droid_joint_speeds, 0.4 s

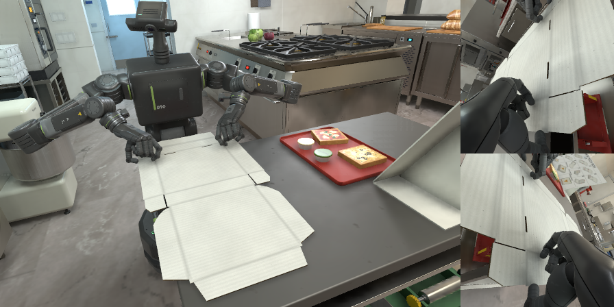R joints 69 60 -48 134 67 -65 1, 460 -152 848, 33 -2 -94, 47 87 15, 28, tips 15 17 107, 16 77 107, 6 44 74, -10 40 66, -21 39 60. L joints 75 59 -54 133 65 -67 3, 463 144 849, 33 6 -94, -47 88 -11, 28, tips 14 -17 107, 16 -76 108, 6 -44 75, -10 -40 66, -21 -39 59. Torso joints 145. Base. Camera 1316 -151 1279, -84 28 -46, 35 94 -6

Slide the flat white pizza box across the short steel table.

[-0.02, 0.07, 0.03, -0.02, 0.04, 0.05, -0.06, 0.63, 0.004, -0.022, 0.023, -0.004, 0.022, 0.024, 0.000, 0.000, 0.000, 0.000, 0.000, 0.000, 0.000, 0.000, 0.000, -0.02, 0.07, 0.02, -0.04, 0.07, 0.06, -0.10, 0.64, 0.005, 0.019, 0.023, -0.002, -0.023, 0.022, 0.000, 0.000, 0.000, 0.000, 0.000, 0.000, 0.000, 0.000, 0.000, 0.000, 0.000, 0.000, 0.000]
